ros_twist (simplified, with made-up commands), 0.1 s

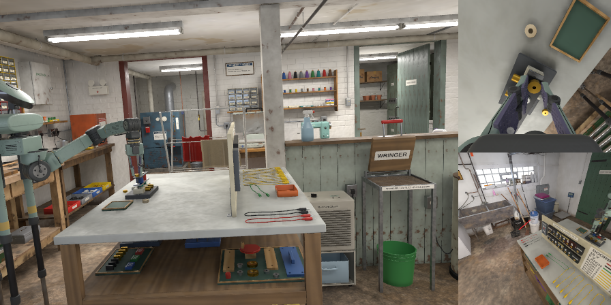R 749 -49 998, 0 0 -100, -93 -37 0, 23. Base. Camera 1144 -1887 1316, 5 99 -13, 100 -6 -6

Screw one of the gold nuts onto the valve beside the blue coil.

twist: {linear: {x: 0.000, y: 0.000, z: 0.000}, angular: {x: 0.00, y: 0.00, z: -1.83}}
gripper: {position: 0.019}
cmd_vel: {linear: {x: 0.000, y: 0.000}, angular: {z: 0.00}}
